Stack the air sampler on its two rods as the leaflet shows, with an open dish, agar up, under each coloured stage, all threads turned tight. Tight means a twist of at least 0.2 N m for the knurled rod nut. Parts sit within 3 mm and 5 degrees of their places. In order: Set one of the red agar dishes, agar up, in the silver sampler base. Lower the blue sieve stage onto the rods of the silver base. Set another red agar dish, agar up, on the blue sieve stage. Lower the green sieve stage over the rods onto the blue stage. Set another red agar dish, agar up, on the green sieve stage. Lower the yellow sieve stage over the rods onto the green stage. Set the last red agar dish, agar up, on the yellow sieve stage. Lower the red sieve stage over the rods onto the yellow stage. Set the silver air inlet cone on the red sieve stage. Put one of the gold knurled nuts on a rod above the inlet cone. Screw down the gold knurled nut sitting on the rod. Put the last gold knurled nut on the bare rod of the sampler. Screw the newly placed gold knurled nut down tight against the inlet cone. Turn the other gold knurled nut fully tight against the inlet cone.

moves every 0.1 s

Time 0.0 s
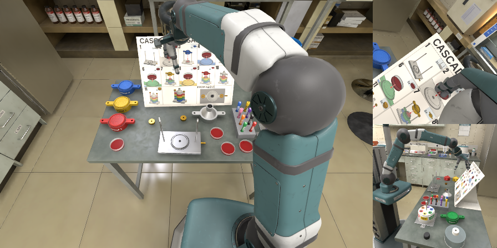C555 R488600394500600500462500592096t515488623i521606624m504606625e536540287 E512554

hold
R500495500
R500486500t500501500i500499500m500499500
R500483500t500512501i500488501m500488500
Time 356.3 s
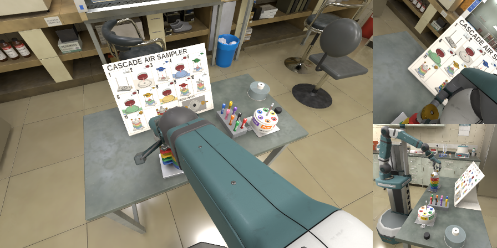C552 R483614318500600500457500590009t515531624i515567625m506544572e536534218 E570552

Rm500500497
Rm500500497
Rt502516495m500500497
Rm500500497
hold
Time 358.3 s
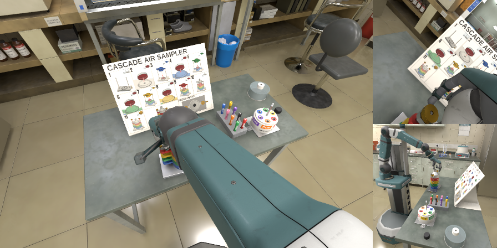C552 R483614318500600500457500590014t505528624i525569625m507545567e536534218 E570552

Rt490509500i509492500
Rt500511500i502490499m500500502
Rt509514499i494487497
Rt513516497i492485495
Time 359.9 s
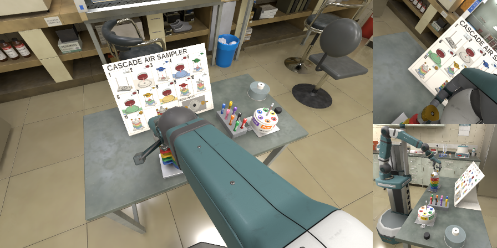C552 R483614318500600500456500590013t514528625i515569625m507545570e536534218 E570552

Rt499498500i503503500
R502500501t489501500i510499500
Rt485505500i515495500
Rt486508500i513493500
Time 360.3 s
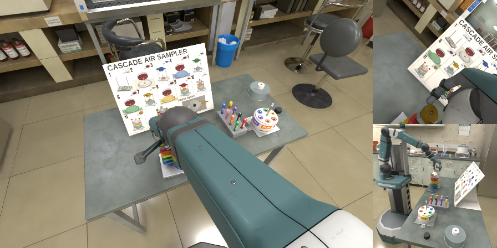C552 R483614318500600500457500590013t506528625i525569625m507545570e536534218 E570552

Rt495510499i506491499
Rt505513499i497488498
Rt512516498i492484496
Rt514510499i493488496
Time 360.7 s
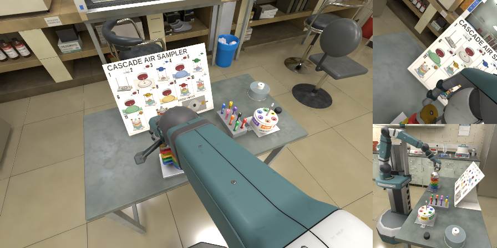C552 R483614318500600500457500590000t502537625i529561625m507545570e536534218 E570552

hold
Rt514510497i494489495
Rt514511497i493488495
Rt515512496i493488495
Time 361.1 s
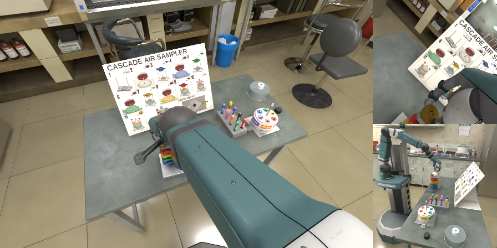C552 R483614318500600500456500590003t503535624i525563625m507545570e536534218 E570552

Rt515513495i493487494
Rt516514495i494486495
Rt516515495i495485495
hold
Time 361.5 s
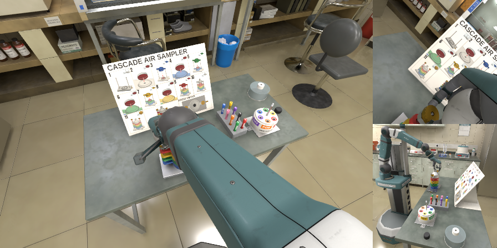C552 R483614318500600500456500590008t507532624i518565625m507545570e536534218 E570552

Rt509499500i497501500
Rt508497500i498504500
Rt506496500i498505500
Rt500498499i501503499
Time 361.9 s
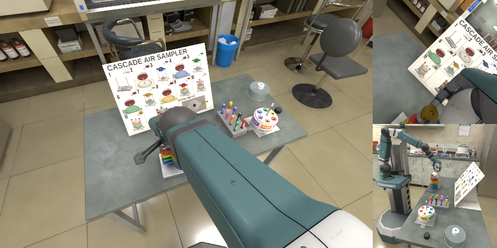C552 R483614318500600500456500590015t516528624i515570625m507545570e536534218 E570552

Rt491500500i507501500
Rt485504500i513497500
Rt484507500i514493500
Rt491509500i509492500
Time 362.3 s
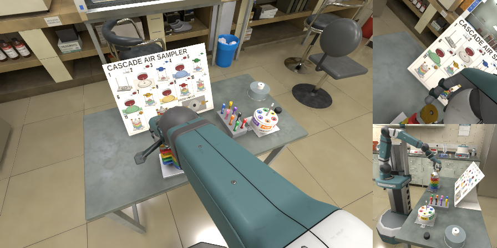C552 R483614318500600500457500590009t500531625i529566625m507545570e536534218 E570552

Rt502511499i501489498
Rt510515498i494486496
Rt513516497i492484495
Rt513509499i493488497
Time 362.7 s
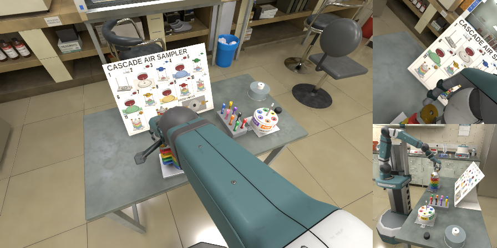C552 R483614318500600500457500590000t502538624i528561625m507545570e536534218 E570552

Rt514509498i494489496
R500500500i494488495
Rt515511496i494488494
Rt516512496i493488495
